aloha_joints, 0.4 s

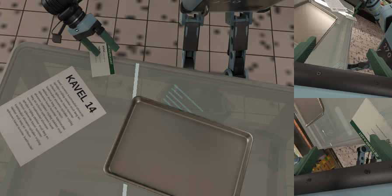R joints -19 43 73 126 -63 92 -146, 267 -450 935, 42 63 -65, -36 -55 -76, 110. L joints 99 41 -43 97 -51 78 -33, 487 102 1098, -22 -90 -38, -96 14 23, 110. Torso joints 363. Camera 942 -372 1949, -44 4 -90, 4 100 3
[1.722, 0.715, -0.758, 1.693, -0.885, 1.369, -0.577, 1.00, -0.324, 0.759, 1.271, 2.192, -1.102, 1.602, -2.541, 1.00, 0.363]

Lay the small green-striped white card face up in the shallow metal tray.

[1.723, 0.715, -0.758, 1.693, -0.885, 1.369, -0.576, 1.00, -0.335, 0.408, 1.459, 2.237, -1.044, 1.557, -2.527, 1.00, 0.363]
